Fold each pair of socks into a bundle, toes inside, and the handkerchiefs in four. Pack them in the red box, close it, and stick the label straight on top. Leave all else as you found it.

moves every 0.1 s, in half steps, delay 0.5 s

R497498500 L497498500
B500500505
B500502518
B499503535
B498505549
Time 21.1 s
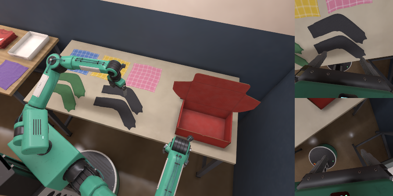C557 R543749314500600500579500438110e503708231 L459743425501600500579500439110e369702445

B498506560
B498506566
B498505566
B498505560
B499505550
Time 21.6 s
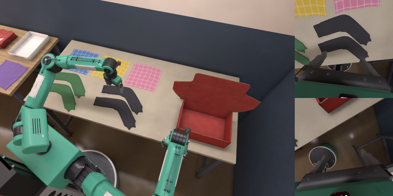C557 R542749327500600500583500444110e507708239 L450743431500600501583500445110e361702445

B499503535
B500502518
hold
hold
hold
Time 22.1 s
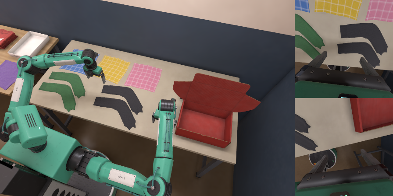C557 R530749367500600500594500465110e517708273 L417743448500600501594500466110e328702440

hold
hold
hold
hold
R477514522500512500491 L508518507500498500491
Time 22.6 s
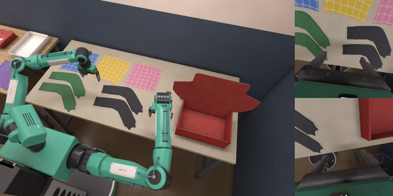C557 R527749375500600500595500469110e518708284 L410743450500600501595500470110e318702437

R456532548500524500482 L518538514500496500482
R447538560500530500500 L520548520500494500500
R448538557500530500473 L522548519500494500491
R448536554500530500500 L522546516500496500500
R448538557501530502487 L522544516500496500491
R448538557503530500500 L522544516502494499500e525522504
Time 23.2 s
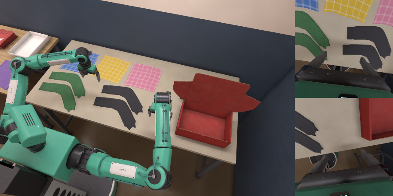C557 R525750377500600500594500466110e518706285 L411744450500600501596500470110e319703438

R448536557502530499490 L522546516502494499491e527520502
R448536557501530502500 L520546517500494500500e530524503
R448538557501530502491 L522546519499496498490
R449538558501530502500 L523546518500496500500
R449536558502530499491e486498581 L522544516502494499491
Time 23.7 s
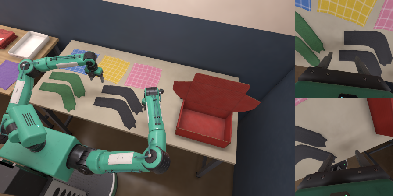C557 R512761393500600499581499441074e515694301 L417758456500600500597500475074e326710440

R448536557502530499500e498520577 L522542516502494499500
R450534553501528502500e504530569 L519542516500496500500
R470520533501516502500e504522545 L512526509
R488506511e503510518
L498496497
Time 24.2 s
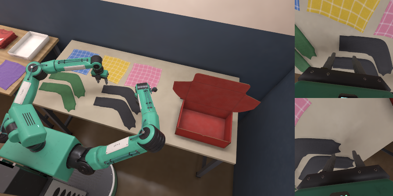C557 R499772409500600499562499421055e509686322 L424771461500600500598500480055e333717441

hold
hold
hold
R497496500 L496498498
R496494498
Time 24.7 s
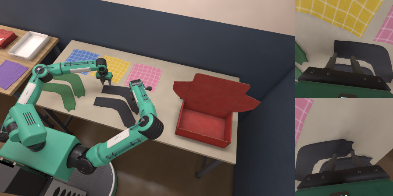C557 R490780420500600499546499411046e509690335 L428780465500600500599500483046e338722441

L496496498
hold
hold
L497498500
R496516498 L499516498
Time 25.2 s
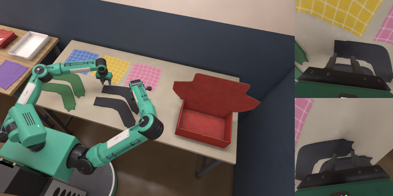C557 R490779420500600500546500411046e509690335 L428779464500600500599500483046e338722441

R495548496 L498548497
R495564496500502500500 L499564496
R496558498 L500558497e505528504
R495542496 L499542498
R496526495 L498526497
R496514498 L498516497
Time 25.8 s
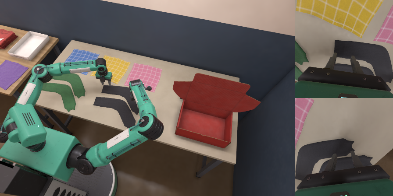C557 R490780419500600500546500411046e509691335 L428780464500600500599500483046e338722441

R497508500 L497510500
R499504498 L497506500
hold
hold
hold
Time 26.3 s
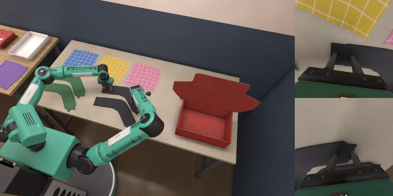C557 R489794419500600500546500411046e510695340 L428794464500600500599500483046e338729442

R497502500 L497508500
R497506500 L497510500500498500500
hold
L497510500
hold
hold
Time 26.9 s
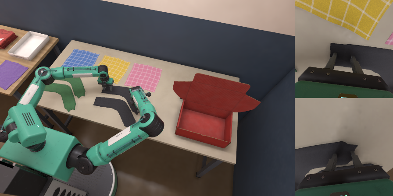C557 R489796419500600500546500411046e510695340 L428795464500600500599500483046e338730442

R500504500500500500494 L497508500500500500494
R500504500500500500490 L497506500500500500490
R499502498
R499502498499500498497 L497506500500500500497
hold
hold
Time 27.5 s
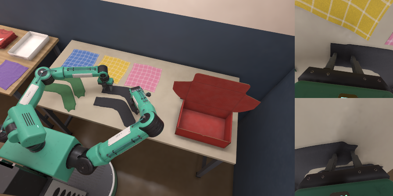C557 R489796419500600500546500411046e510695341 L428795464500600500599500484043e338730442

R499504498500500500496 L497506500498500501496
hold
L497506500500500500497
hold
hold
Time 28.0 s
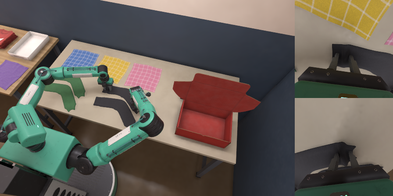C557 R489796419500600500546500411033e510695341 L428795464501600500599499484033e338730443

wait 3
L497506500500500500503
hold
hold
L496506498500500500497
hold
hold
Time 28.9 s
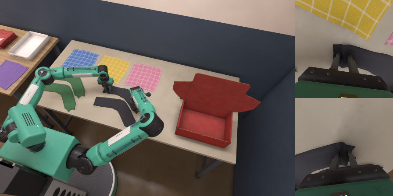C557 R489796419500600501546500411029e510695341 L428795464500600500599500484027e338730443

hold
hold
hold
L497506500498500501503
hold
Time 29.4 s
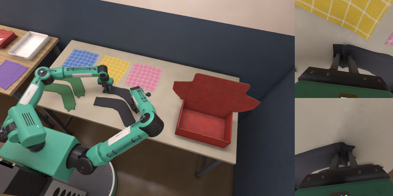C557 R489796419500600501546500411029e510695341 L428795464501600500599499484027e338730443

hold
L497506500500500500497
hold
hold
hold
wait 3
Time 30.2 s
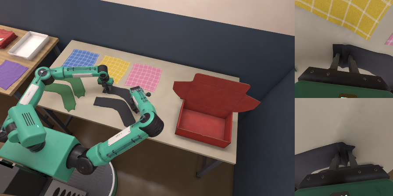C557 R489796419500600501546500411029e510695341 L428795464500600500599500484027e338730443

L499506498500500500503
hold
hold
L497506500500500500497
hold
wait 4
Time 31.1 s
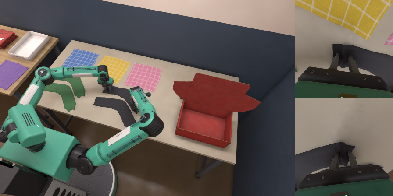C557 R489796419500600501546500411029e510695341 L428795464500600500599500484030e338730443

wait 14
R498502497498500501494 L497506500500500500496
hold
hold
hold
hold
hold
hold
hold
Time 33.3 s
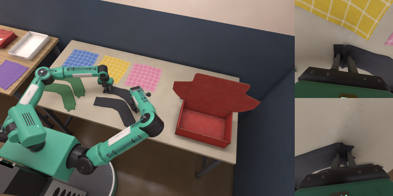C557 R489796419500600500546500411023e510696341 L428795464501600500599499484023e338730443

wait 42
R499504498499500498494 L497506500500500500494
hold
hold
hold
R500502497500500500494 L496506498500500503494
hold
L497506500500500500500
R498504497499500498496 L497506500500500500496
hold
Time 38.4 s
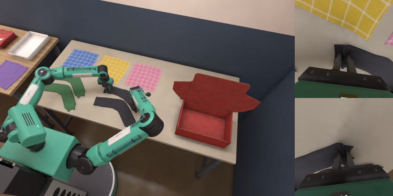C557 R489796419500600500546500411017e510695341 L428795464501600500599499484018e338730443

hold
R499504496498500501495 L497506500500500500495
hold
hold
hold
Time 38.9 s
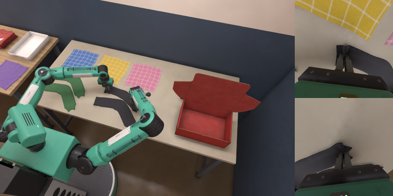C557 R489796419500600501546500411006e510695341 L428795464500600500599500484006e338730442

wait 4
R493486498 L498488494
R488468497 L502470489
R483458498e503498490 L502458486
R484458495e510510487 L501458482
R487468492e507508490 L500468480e504480495
R487476492e501498494 L497478480
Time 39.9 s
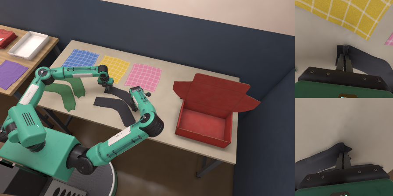C557 R489796419500600501546501411003e510695340 L428795464500600500599500484004e338730442

R485482486 L493480478
R483484480 L492484473
R482488473 L490488470
R482490466 L489490466
R482492463 L488492464
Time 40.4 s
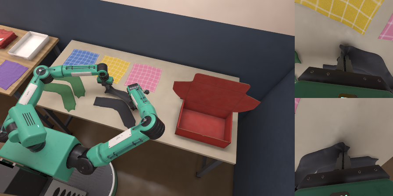C557 R486788418500600500546500411003e511695337 L429787460500600500599500484004e338725441

R482494463 L486496465
R483502468 L486502465
R484510469 L488508467
R487516470 L487518470e494502502
R487522470 L488524471e494504502
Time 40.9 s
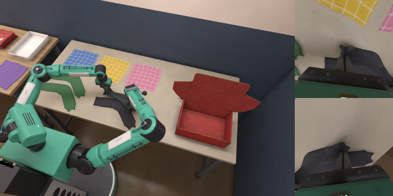C557 R482784413500600500546500411003e511693332 L428783453500600500599500484004e336722441

R486524471 L488524471
R487524472 L486526471
R488522474 L487522472
R490520473 L488518474
R490518473 L489518476
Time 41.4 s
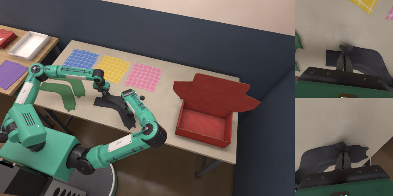C557 R478786404500600500546500411003e513693326 L425785444500600500599500484004e332721442

R489516476 L490516477
R491508484 L492508486
L495502494
R499500498
hold
